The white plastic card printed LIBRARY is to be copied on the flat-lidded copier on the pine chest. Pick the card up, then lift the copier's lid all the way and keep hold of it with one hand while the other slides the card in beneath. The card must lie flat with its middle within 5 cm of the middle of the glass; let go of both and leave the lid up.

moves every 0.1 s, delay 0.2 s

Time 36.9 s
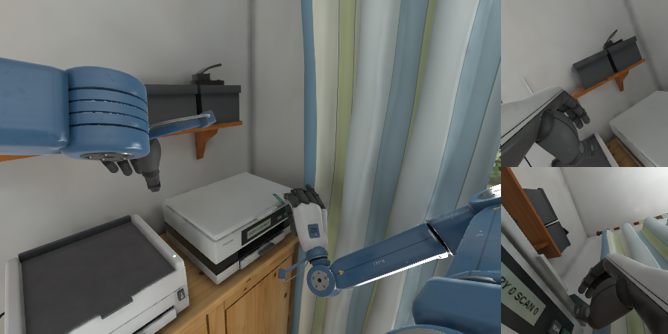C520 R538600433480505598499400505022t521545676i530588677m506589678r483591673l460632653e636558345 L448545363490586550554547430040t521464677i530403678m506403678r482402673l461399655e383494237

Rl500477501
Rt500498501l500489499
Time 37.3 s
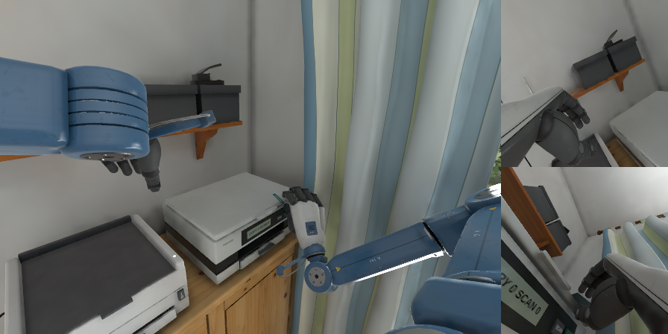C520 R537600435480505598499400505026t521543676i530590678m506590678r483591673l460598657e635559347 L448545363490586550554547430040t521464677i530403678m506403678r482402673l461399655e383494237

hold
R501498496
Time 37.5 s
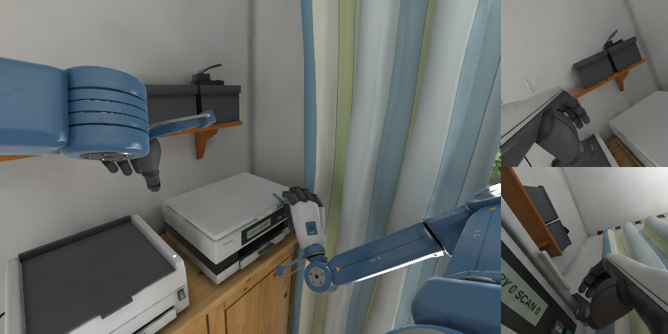C520 R537600435480505598499400505026t521542677i530590678m506590678r483591673l460594655e635559347 L448544363490586550554547430040t521464677i530403678m506403678r482402673l461399655e383494238

hold
hold
hold
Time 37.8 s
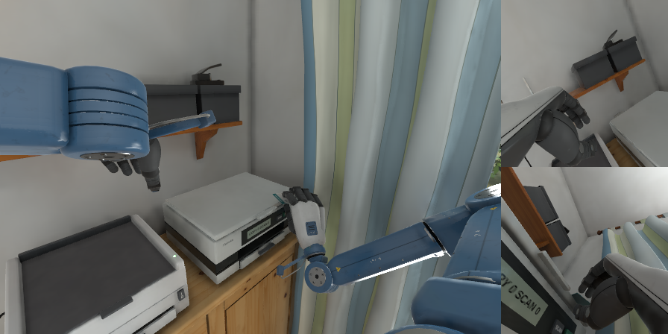C520 R538600434480505598499400505026t521542677i530590678m506590678r483591673l460594655e636559346 L448545363490586550554547430040t521464677i530403678m506403678r482402673l461399655e383494237

Rt500502500i500499500m500498500r500498500l500497500 Lt500498500i500502500m500502500r500502500l500502500
Rt500505500i500496500m500495500r500495500l500494500
Rt500505500m500495500r500495500
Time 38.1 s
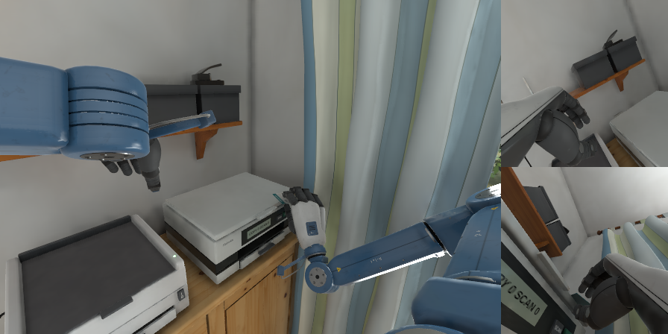C520 R538600434480505598499400505026t521542677i530590678m506590678r483591673l460594655e636559346 L448545363490586550554547430040t521464677i530403678m506403678r482402673l461399655e383494238

Rt500505500i500496500m500495500r500495500l501494500
Rt500505500i500496500m500495500r500495500l501494500
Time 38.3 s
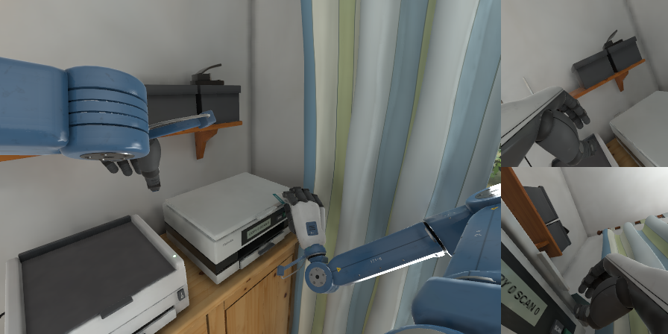C520 R538600434480505598499400505024t521544677i530589678m506589678r483590673l460592655e636559346 L448545363490586550554547430038t521463677i530404678m506404678r482403673l461400655e383494238

Rt500505500i500496500m500495500r500495500l500494500
Rt500505500i500495500m500495500r500495500l500494500
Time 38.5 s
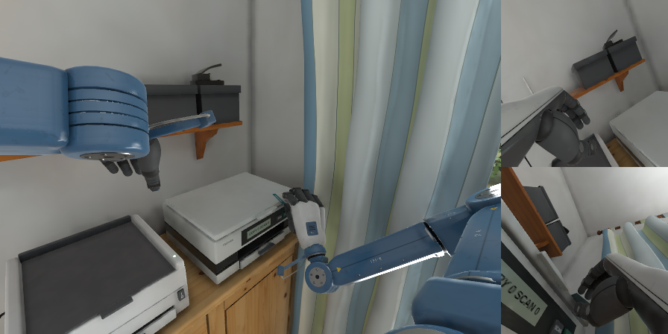C520 R538600434480505598499400505017t521547677i530586678m506585678r483586673l460588655e636559346 L448545363490586550554547430036t521463677i530405678m506405678r482404673l461401655e383494238

Rt500505500i500495500m500495500r500495500l500494500
Rt500505500i500495500m500495500r500495500
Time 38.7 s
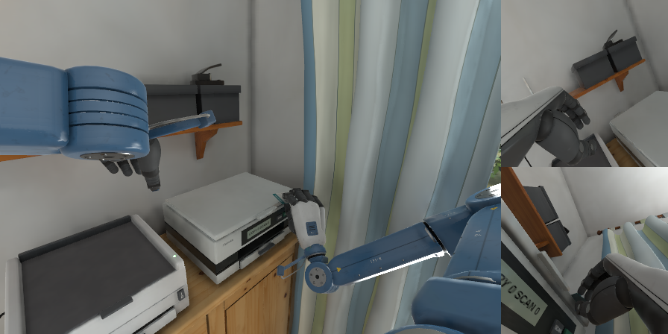C520 R538600434480505598499400505010t522551677i530583678m506581678r483582673l461583655e636559346 L448545363490586550554547430036t521462677i530405678m506405678r482404673l461401655e383494238

Rt500505500i500495500m500495500r500495500
Rt500504500i500495500
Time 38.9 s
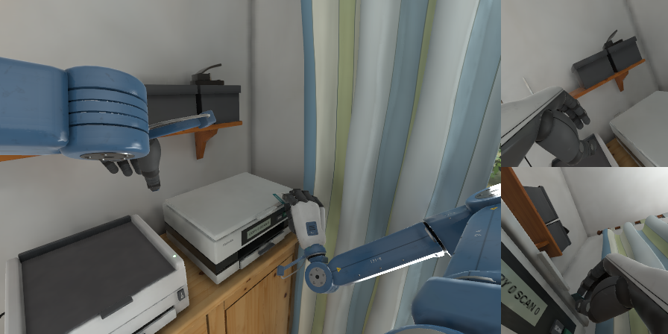C520 R538600434480505598499400505004t522554677i530580678m506578678r483579673l461579655e636559346 L448545363490586550554547430036t521462677i530405678m506405678r482404673l461401655e383494238

Rt500504498i500499499m500499499r500496500l500498500
R500498496t501510496i500496498m500498498 L502501498
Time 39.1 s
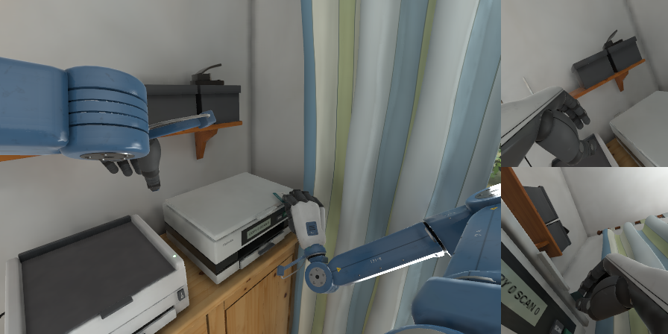C520 R538600434480505598499400505000t522556677i530578678m506576678r483576673l461577655e636559346 L448545363490586550554547430036t521462677i530405678m506405678r482404673l461401655e383494238

R501494489t501517494i499493497m500496498l500498500 L513510501505502500500e507504512
R505489481t501517494i499492497m500495498 L526521506509504501500e510510522
